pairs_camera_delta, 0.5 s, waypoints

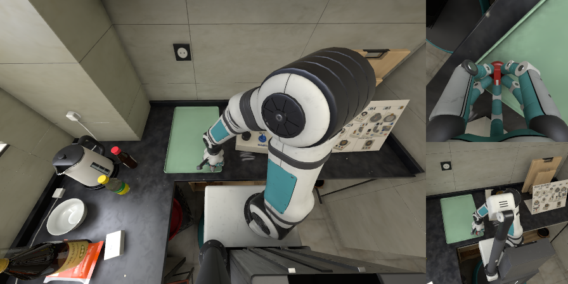R 3 118 784, 0 53 85, 9 -84 53, 22, tips 0 -21 147, 21 -6 147, 9 13 147, -12 16 147, -17 -5 147. Base. Camera 759, 0 -53 -85

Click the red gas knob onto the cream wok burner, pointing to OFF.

position x=+0 y=+0 z=+1 grip=-18 thumb thumb_x=+0 thumb_y=+8 thumb_z=-5 index index_x=-13 index_y=+3 index_z=-7 middle middle_x=-9 middle_y=-12 middle_z=-8 ring ring_x=+8 ring_y=-10 ring_z=-7 little little_x=+15 little_y=+5 little_z=-7 | base forward=+0 left=+0 turn_left=+0.0
